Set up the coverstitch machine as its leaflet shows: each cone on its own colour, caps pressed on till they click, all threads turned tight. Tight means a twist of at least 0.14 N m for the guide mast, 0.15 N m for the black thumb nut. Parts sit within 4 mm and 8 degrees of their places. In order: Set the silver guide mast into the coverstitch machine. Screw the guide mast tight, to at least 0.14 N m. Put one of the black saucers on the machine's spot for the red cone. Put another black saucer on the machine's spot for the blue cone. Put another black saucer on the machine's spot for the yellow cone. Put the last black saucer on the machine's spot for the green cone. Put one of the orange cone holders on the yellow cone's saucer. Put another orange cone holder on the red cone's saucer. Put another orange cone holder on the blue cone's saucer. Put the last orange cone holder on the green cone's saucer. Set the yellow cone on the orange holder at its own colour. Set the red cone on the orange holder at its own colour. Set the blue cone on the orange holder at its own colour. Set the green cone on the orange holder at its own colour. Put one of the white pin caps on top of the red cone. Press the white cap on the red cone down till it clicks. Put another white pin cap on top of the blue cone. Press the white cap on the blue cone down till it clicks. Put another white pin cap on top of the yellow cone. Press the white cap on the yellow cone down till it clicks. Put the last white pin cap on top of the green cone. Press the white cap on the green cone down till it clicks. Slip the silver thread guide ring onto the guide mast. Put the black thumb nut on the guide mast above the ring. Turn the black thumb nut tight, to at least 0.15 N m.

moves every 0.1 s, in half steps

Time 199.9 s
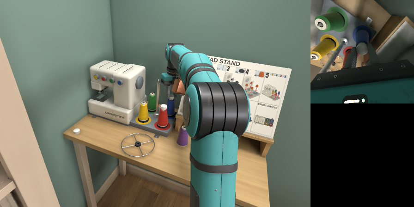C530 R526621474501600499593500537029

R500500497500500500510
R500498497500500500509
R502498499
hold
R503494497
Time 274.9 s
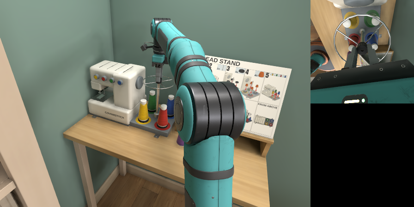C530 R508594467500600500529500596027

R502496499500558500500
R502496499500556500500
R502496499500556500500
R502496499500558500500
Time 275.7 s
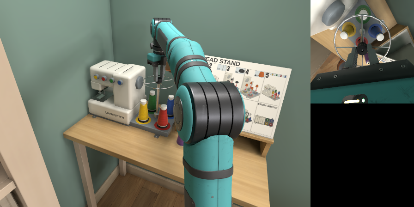C530 R508594467500600500582500557027

R502498496501548502500
R500498497501530502500
hold
hold
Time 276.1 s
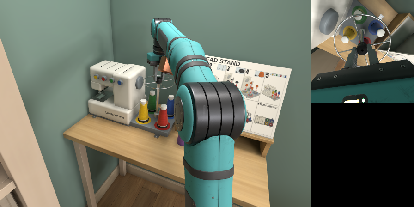C530 R508594467500600500592500539027

hold
R502496499500502500510
hold
hold
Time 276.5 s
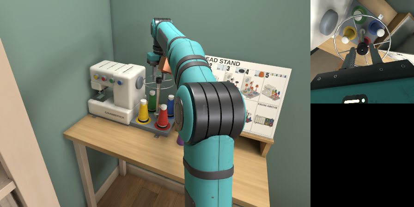C530 R508594467500600500592500538037

hold
R502492496
R502472496
R502448493
R505422472
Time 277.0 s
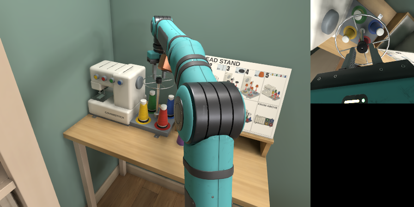C530 R509591467500600500592500538037

R508412445
R513428412
R517454388
R519478375
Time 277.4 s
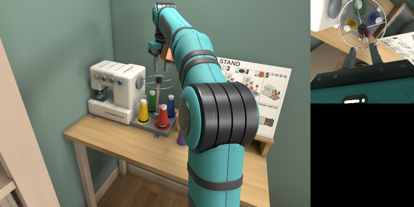C530 R510579455500600500592500538037

R519486370
R519490370
R519490370
R519490370
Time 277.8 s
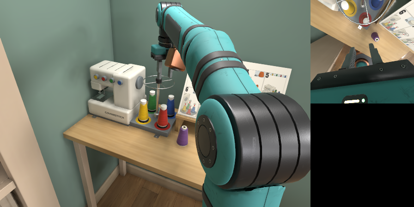C530 R514577433500600500592500538037

R519490372
R517490385
R514492409
R508494442
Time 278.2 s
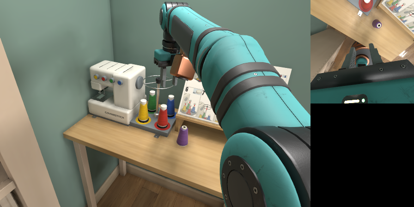C530 R516576413500600501592500538037

hold
hold
hold
hold
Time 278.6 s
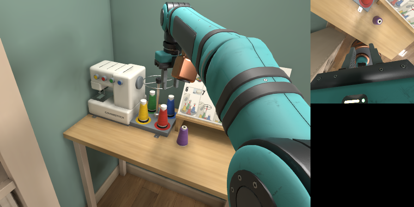C530 R517576410500600500592500538037

hold
hold
hold
hold
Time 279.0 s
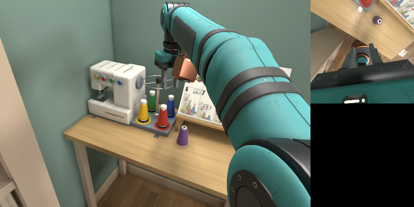C530 R517576410500600500592500538037

hold
hold
hold
hold
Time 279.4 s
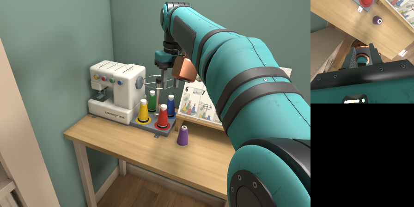C530 R517576410500600500592500538037

done
